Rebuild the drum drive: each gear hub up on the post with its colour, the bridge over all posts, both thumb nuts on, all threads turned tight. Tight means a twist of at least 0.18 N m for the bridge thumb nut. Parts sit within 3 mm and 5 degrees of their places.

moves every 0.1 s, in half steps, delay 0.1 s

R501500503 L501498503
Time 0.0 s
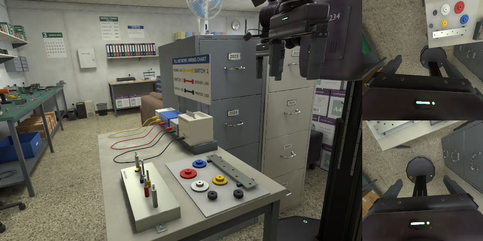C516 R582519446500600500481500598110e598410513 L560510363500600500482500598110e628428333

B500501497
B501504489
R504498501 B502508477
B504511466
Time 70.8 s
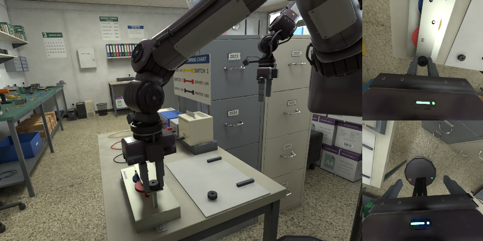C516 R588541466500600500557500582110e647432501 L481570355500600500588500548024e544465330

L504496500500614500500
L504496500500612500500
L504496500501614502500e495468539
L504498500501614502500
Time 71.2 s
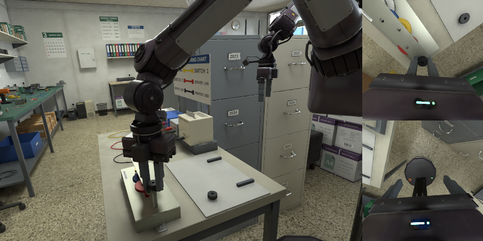C516 R588541466500600500557500582110e647432501 L481570355500600500589500454024e543459336

L504498500501612502500
L506496499500612500500e497488523
L506496499500614500500e498496510
L506498499501614502500e497500503
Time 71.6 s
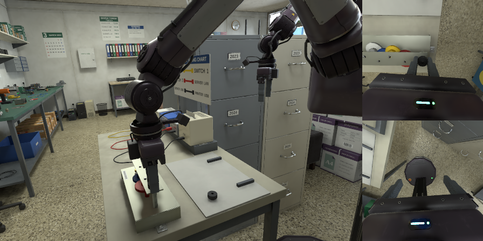C516 R588541466500600500557500582110e647432501 L481570355500600500532500405024e543453343

L506498499500612500500e496502502
L506498499500612500500e496504502
L506498499500614500500e497502503
L506498499500614500500e497502503
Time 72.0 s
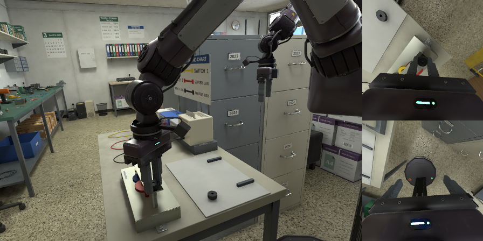C516 R588541466500600500557500582110e647432501 L481570355500600500440500420024e543453343

L506498498500614500500e496504502
L506498498500608500500e497506497
L504498500500568500500
hold
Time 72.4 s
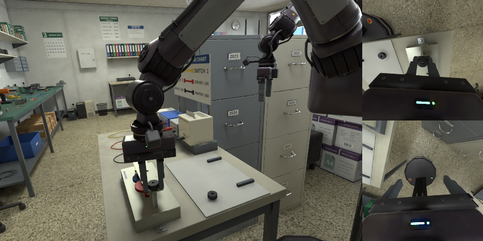C516 R588541465500600500557500582110e647432501 L481570355500600500401500487025e543453343

hold
hold
L505498502500544500500e496504502
L505498502500580500512e494500507
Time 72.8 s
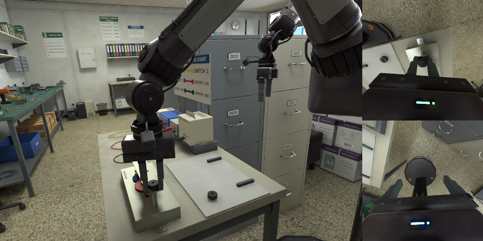C516 R588541465500600500557500582110e647432501 L481570355500600500400500496024e543453343

L505498502500560500500
L505498502
hold
hold
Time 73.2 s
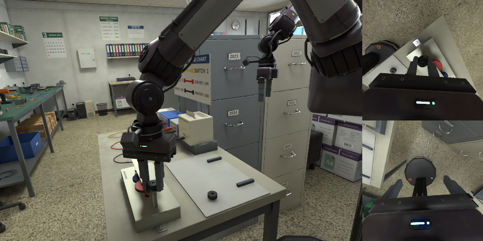C516 R588541466500600500557500582110e647432501 L481570355500600500404500530028e543452344

L503496501500502500500
hold
hold
hold
hold
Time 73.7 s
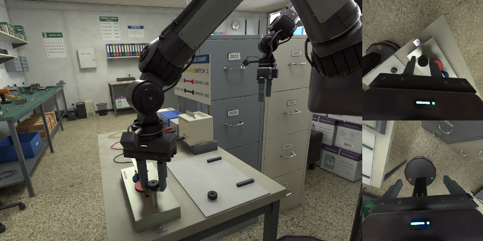C516 R588541466500600500557500582110e647432501 L481570355500600500405500531036e543452344

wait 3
L502486499500500500503
L503472501e509498492
L509458505e516494482
L520454506500498500500e523488483
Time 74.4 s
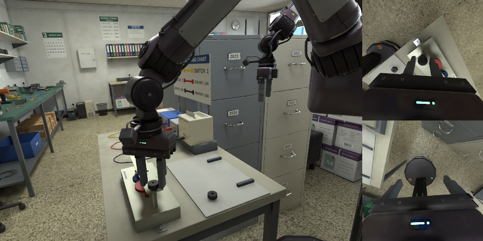C516 R588541466500600500557500582110e647432501 L481568355500600500405500531036e544451343

L536464513500486500500e527492473
L550476520500468500500e528502464
L556492524500440500500
L559508525500414500500
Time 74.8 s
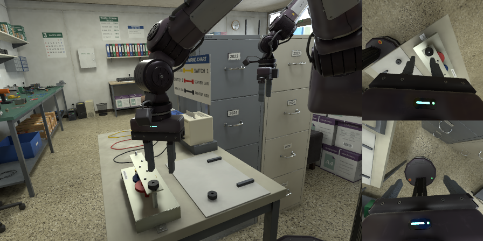C516 R588541466500600500557500582110e647432501 L488559358500600500402500519039e551450336

L555522522499400498500
L550532520499392498500
L546540519500390500500
L542544517500390500500
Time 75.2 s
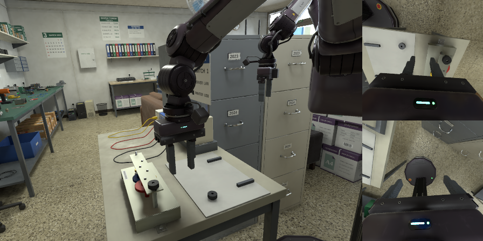C516 R588541466500600500557500582110e647432501 L498563362500600500410500457039e554456327

L541546515500390500500
L540544517500390500500
L543540518500390500500
L545534518500392500500
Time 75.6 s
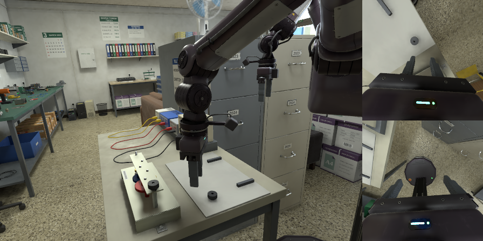C516 R588541465500600500557500582110e647432501 L508574367500600500482500402039e553467320

L539526516500402500500
L533518512500420500500
L524510509500450500500
L516504506500474500500
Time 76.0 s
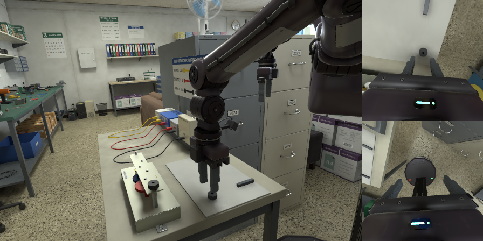C516 R588541466500600500557500582110e647432501 L516581370500600500553500415039e553475316

hold
hold
hold
L502506499
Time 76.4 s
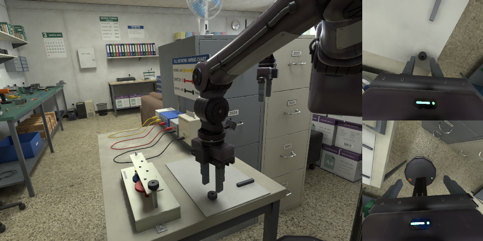C516 R588541466500600500557500582110e647432501 L518582371500600500562500422039e552476316

L502516499
L503522501
L503524501
L503522501
